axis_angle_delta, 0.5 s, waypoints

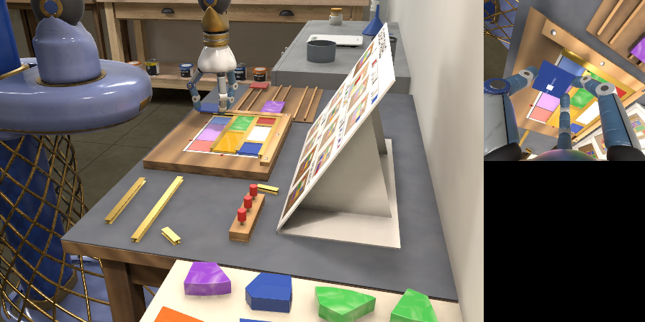R 404 71 59, -1 0 -100, 100 0 -1, 48, tips 0 -53 147, 17 11 147, -20 13 148. Base. Camera 739 -929 435, -24 86 -45, 97 26 -2

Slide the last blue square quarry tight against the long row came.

position: 0.0 0.5 -2.6; rotation: -0.67 0.29 -0.68 0.7; gripper: 3.4; thumb: 0.0 0.6 0.0; index: -0.2 -0.5 -0.1; middle: 0.0 -0.2 -0.1
base: 0.0 0.0 0.0
